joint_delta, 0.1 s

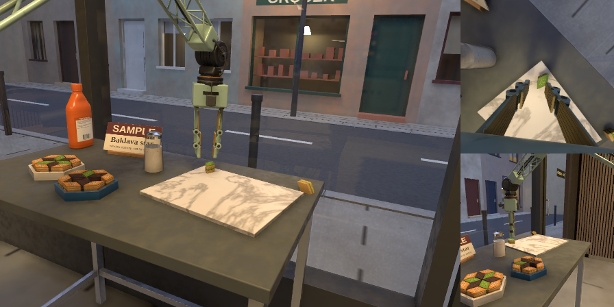R joints 4 50 77 1 55 -39, 951 -58 96, -2 1 -100, 57 -82 -2, 45. Torso joints 223. Base. Camera -41 -590 420, 88 39 -28, 42 -91 5

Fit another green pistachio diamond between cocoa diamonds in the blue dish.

R502509493495482478500 B500500500
